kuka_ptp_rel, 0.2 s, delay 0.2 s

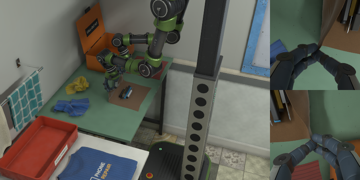R joints -13 5 80 6 -112 14, 455 -131 97, 20 0 -98, 98 0 20, 0, tips 0 -5 146, 12 3 146, -12 3 147. L joints -20 7 77 10 -110 21, 456 77 97, 21 0 -98, -98 0 -21, 0, tips 0 3 146, 12 -4 147, -12 -2 146. Torso joints 829. Base. Camera -278 1647 1401, 27 -75 -60, -94 -34 1

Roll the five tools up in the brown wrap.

R: PTP_REL {A1 -0.49, A2 -2.89, A3 2.52, A4 -0.31, A5 2.92, A6 0.22}
L: PTP_REL {A1 -0.88, A2 -2.66, A3 2.22, A4 -0.32, A5 2.96, A6 0.52}
